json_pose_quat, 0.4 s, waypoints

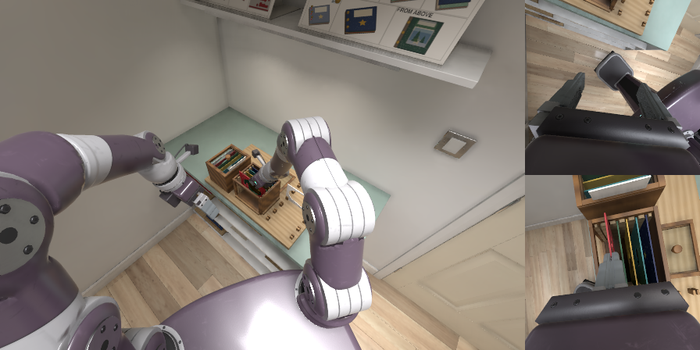R 548 -168 996, 49 28 -83, 50 -87 -1, 2. L 357 36 1211, -3 -27 -96, -80 -58 19, 94. Base. Camera 16 -25 1710, 60 -21 -77, -33 -95 0
{"right": {"position": [0.548, -0.168, 0.996], "rotation": [0.078, -0.924, -0.245, -0.285], "gripper": 0.002}, "left": {"position": [0.357, 0.036, 1.211], "rotation": [0.128, 0.887, -0.442, 0.044], "gripper": 0.094}, "base": [0.000, 0.000, 0.000]}

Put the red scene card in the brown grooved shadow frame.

{"right": {"position": [0.546, -0.169, 0.963], "rotation": [0.076, -0.922, -0.246, -0.288], "gripper": 0.000}, "left": {"position": [0.356, 0.035, 1.211], "rotation": [0.128, 0.887, -0.442, 0.045]}, "base": [0.000, 0.000, 0.001]}
